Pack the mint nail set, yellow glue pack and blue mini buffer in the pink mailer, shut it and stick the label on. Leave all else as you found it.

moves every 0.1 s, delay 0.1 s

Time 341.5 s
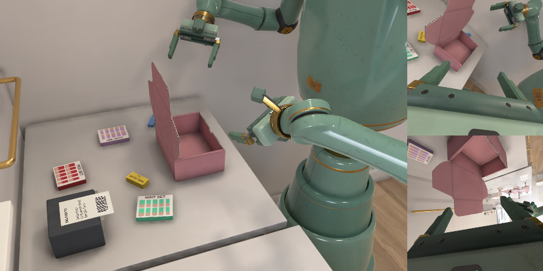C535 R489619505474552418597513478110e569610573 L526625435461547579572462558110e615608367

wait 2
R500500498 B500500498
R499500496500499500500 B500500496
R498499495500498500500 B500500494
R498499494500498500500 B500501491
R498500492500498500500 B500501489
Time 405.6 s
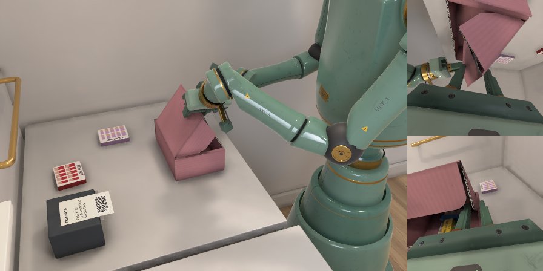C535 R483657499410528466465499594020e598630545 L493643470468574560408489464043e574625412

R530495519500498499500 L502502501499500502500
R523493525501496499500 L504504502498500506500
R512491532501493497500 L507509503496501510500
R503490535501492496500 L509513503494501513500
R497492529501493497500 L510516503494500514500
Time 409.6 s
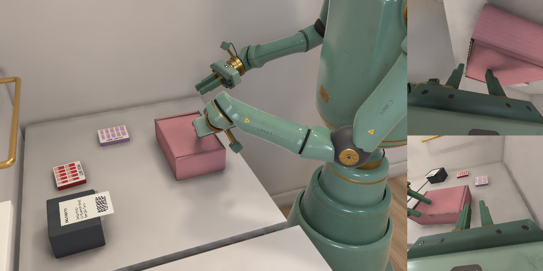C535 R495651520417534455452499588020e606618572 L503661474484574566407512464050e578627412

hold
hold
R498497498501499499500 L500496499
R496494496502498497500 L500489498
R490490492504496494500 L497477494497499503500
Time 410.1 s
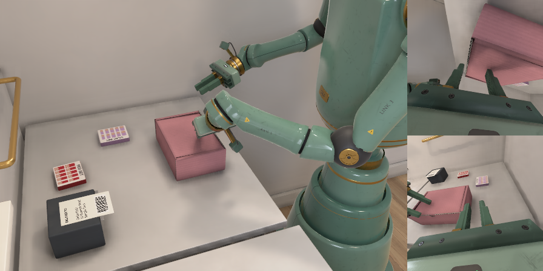C535 R494650520418535454451500587020e605618572 L503660474484574566407512464050e578627412

R484489488506494492500e473504497 L494468491493498506500
R477490483507492490500 L489470485490496509500
R473493479508492489500 L483477480488495511500e493497498
R472496480508492489500 L477486475486495512500
R475498482507492490500 L473493472486495512500
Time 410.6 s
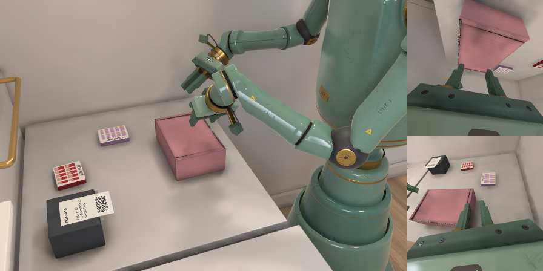C535 R483646511432553450441498580020e588619570 L497647466469580551409492458050e576626409

R482500487506494492500 L473499470486495512500
R489502491504496494500 L473501470486494512500
R495502496502498497500 L475503469486494512500
R499501498501499499500 L475504469486495513500
L476506469485495513500
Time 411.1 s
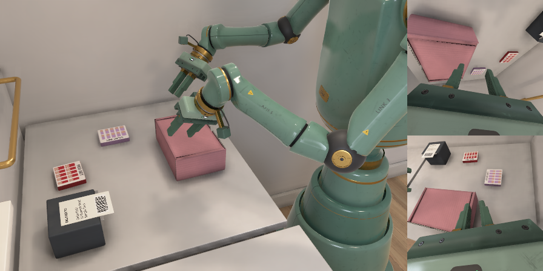C535 R476647506442564450434499575020e571617567 L482647449448581525419461456050e572624404

L477507468485494513500
L479508467486494513500
L480509467486495513500
L482511467486495512500
L483511468486494512500
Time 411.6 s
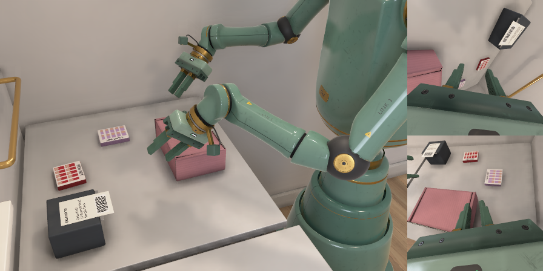C535 R476647506442565450434499575020e571617567 L470652432429570498435433463050e571623397

L482511468486494513500
L482511469486495513500
L481511470486495513500
L479510473486495512500
L482507480489496510500
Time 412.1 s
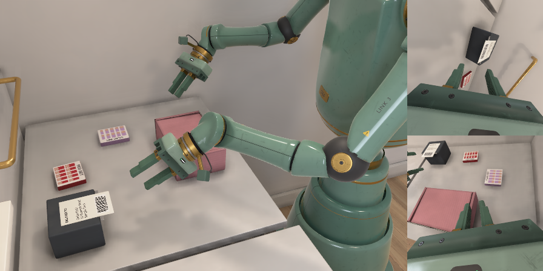C535 R476647506442565450434499575020e571617567 L460658415416548474456413479050e569622394

L486505486492497507500
L493503493496498504500
hold
hold
L500500500
hold
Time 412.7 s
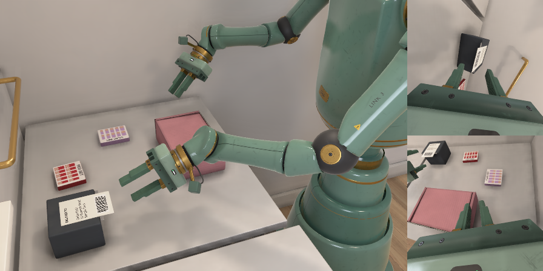C535 R476647506442565450434499575020e571617567 L454659409414538467465407486050e565620397

L500500500
R500499500500500500480 L501500500499500500480
L498501498
L494503496500500500500
R501500501 L488505494
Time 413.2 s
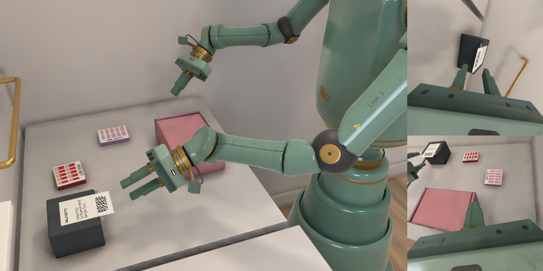C535 R476647506442565450434499575000e571617567 L454660409414537466465407487030e564619398

L483507492
R500500500 L483507492
L486505493
L490503496
L493502497
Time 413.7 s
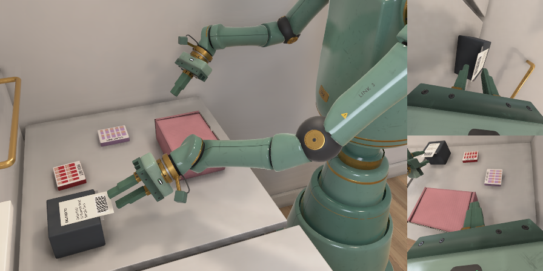C535 R475647506442565450434499575000e571617567 L446663405414537466465407487030e556614401

hold
hold
hold
L500499500500500500493
hold
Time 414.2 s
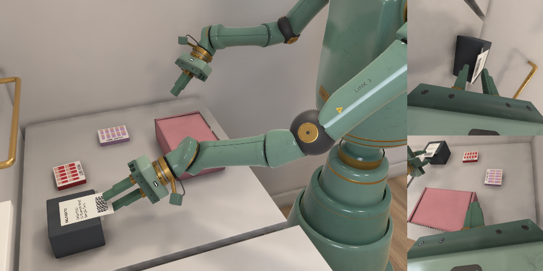C535 R476647506442565450434499575000e571617567 L444664404414537466465407486030e554612403

L500500500500500500493
hold
L501499500500500500494
hold
L500500500500500500497
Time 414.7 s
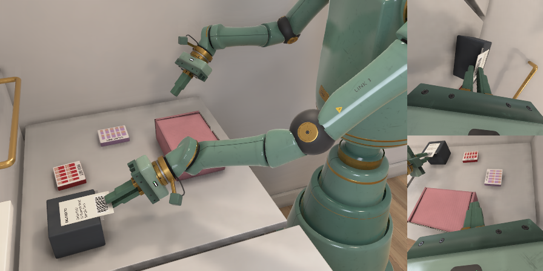C535 R476647506442565450434499575000e571617567 L444664404414538466465407486009e554612403

L500500500
L500499500500500500497
hold
hold
hold
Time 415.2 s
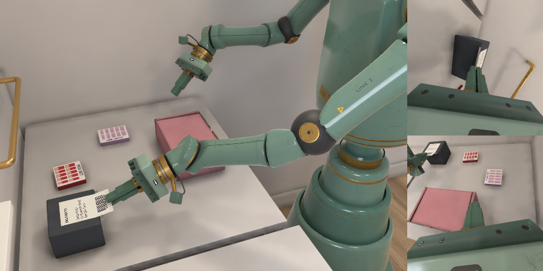C535 R476647506442565450434499575000e571617567 L444662404413536466466407487001e554612403

hold
hold
hold
L501503500
L502500501
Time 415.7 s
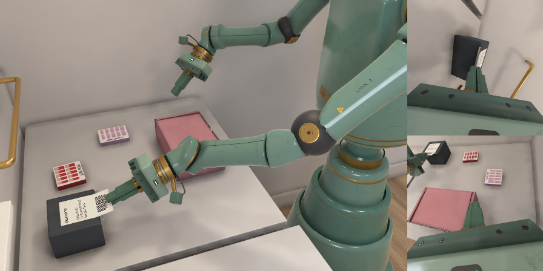C535 R476647506442565450434499575000e571617567 L444662404413536466467407487001e554612403

L504495502
L507489503
L511479504
L512474504
L512474506500502500500
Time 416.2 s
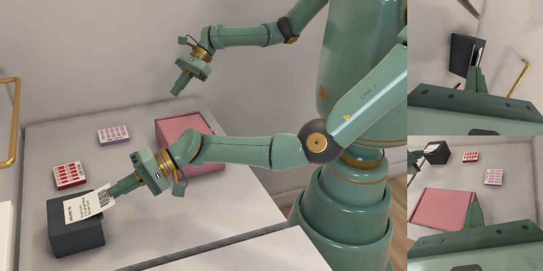C535 R476647506442565450434499575000e571617567 L446657405414537466465407487000e558615399

L513476510500505500500e514506483
L515480514500509500500
L515485519500513501500
L515490523500516501500
L515494525500518500500
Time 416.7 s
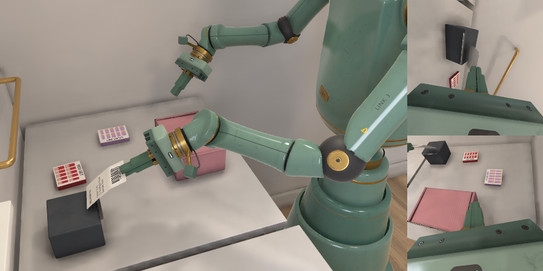C535 R476647506442565450434499575000e571617567 L454645412410538478464407491000e566619389

L515494525500519500500
L515494525500519500500
L516494525500519500500
L516494526500519500500
L516495526500519500500
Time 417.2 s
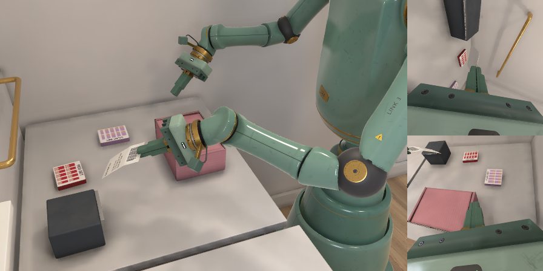C535 R476647506442565450434499575000e571617567 L462642426408538509462407504000e570616377

L517495526500519500500
L517497525500519500500
L517499525500519500500
L518500525500519500500
L518502525500519500500
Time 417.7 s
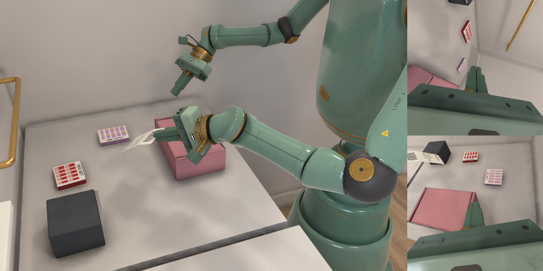C535 R476647506442565450434499575000e571617567 L471640440416538539466407516000e568610368

L518504525500520500500
L518505524500520500500
L519505523500519500500
L519505523500519499500
L519505523500519499500
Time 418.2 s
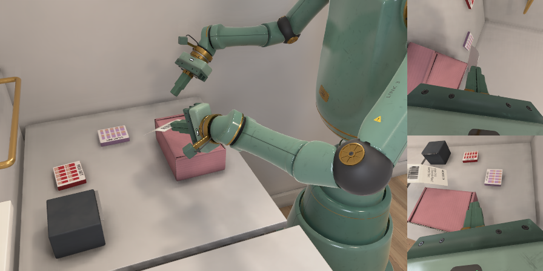C535 R476647506442565450434499575000e571617567 L481642453434537566474407527000e561601364

L519504523500519500500
L518504521500518500500
L516504518499516500500
L513503513499512499500
L509502509499509499500
